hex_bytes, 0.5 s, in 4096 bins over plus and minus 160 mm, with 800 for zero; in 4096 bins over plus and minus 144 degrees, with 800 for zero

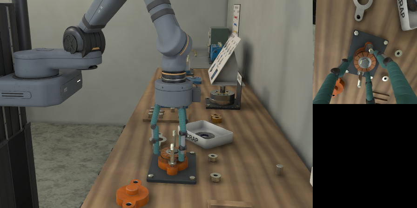R 48 391 887, 1 100 0, 59 0 81, 78. Base. Camera 1295, 0 28 96, 100 0 0

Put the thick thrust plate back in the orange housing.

8017FF66E800800800625800800800
